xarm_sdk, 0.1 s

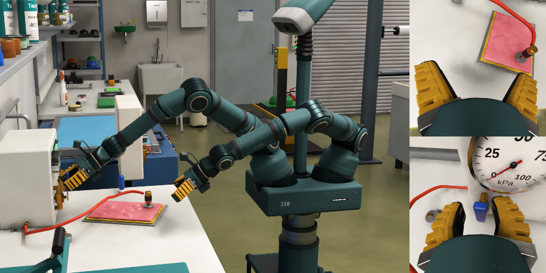R 160 -895 148, 17 -83 -53, -97 -25 9, 43. L 277 -541 123, -15 -78 -61, -98 19 0, 87. Camera 1964 -778 717, -95 19 -23, 20 98 0
right.set_servo_cartesian([160.3, -894.6, 147.6, 170.7, -57.6, -67.8])
right.set_gripper_position(424)
left.set_servo_cartesian([276.8, -541.4, 123.4, 179.7, -52.2, -100.7])
left.set_gripper_position(850)

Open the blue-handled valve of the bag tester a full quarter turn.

right.set_servo_cartesian([156.4, -880.2, 157.6, 172.8, -57.6, -70.1])
right.set_gripper_position(410)
left.set_servo_cartesian([276.5, -541.2, 123.6, 179.7, -52.2, -100.7])
